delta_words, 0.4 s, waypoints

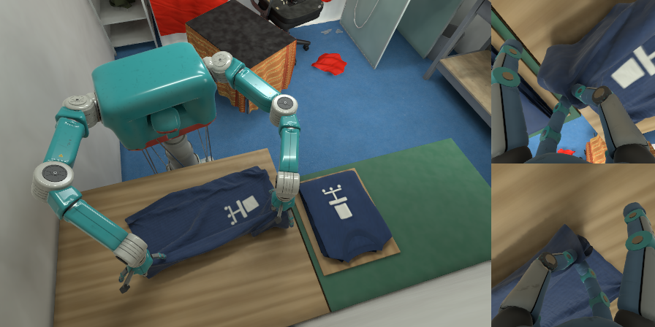R -353 1011 169, -13 99 -7, -52 -1 85, 0, tips 0 -3 123, 75 0 122, 0 10 123, -76 0 121. L 135 995 383, 1 100 -1, -88 1 -47, 0, tips 0 7 123, 75 0 122, 0 -7 125, -76 0 122. Base. Camera 1132, 0 86 50, 100 0 0

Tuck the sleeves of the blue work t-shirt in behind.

R left 55 down 71 near 25 tipleft 2t500530472i500500500m500458456r500500500 L left 96 down 98 near 50 ccw 4t500468471i501500500m500543450r500500500 B500500500
